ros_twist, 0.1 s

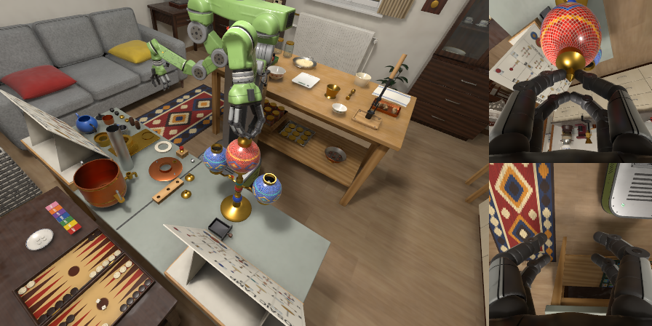R 185 -482 59, 0 0 -100, -8 100 0, 65, tips 18 -40 146, 18 40 146, -18 40 146, -18 -40 146. L 618 489 440, 21 37 -90, -87 50 0, 9, tips 19 12 146, 18 -13 146, -18 -6 144, -18 6 143. Base. Camera 1095 759 883, -60 -34 -72, -57 81 10

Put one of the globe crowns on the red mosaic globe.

right_twist: {linear: {x: 0.000, y: 0.000, z: 0.000}, angular: {x: 0.00, y: 0.00, z: 0.00}}
right_gripper: {position: 0.065}
right_thumb: {thumb_x: 0.000, thumb_y: 0.000, thumb_z: 0.000}
right_index: {index_x: 0.000, index_y: 0.000, index_z: 0.000}
right_middle: {middle_x: 0.000, middle_y: 0.000, middle_z: 0.000}
right_ring: {ring_x: 0.000, ring_y: 0.000, ring_z: 0.000}
left_twist: {linear: {x: 0.000, y: 0.000, z: 0.000}, angular: {x: 0.00, y: 0.00, z: 0.00}}
left_gripper: {position: 0.012}
left_thumb: {thumb_x: 0.000, thumb_y: 0.025, thumb_z: 0.003}
left_index: {index_x: 0.000, index_y: -0.018, index_z: 0.003}
left_middle: {middle_x: 0.000, middle_y: -0.016, middle_z: 0.003}
left_ring: {ring_x: 0.000, ring_y: 0.025, ring_z: 0.002}
cmd_vel: {linear: {x: 0.000, y: 0.000}, angular: {z: 0.00}}
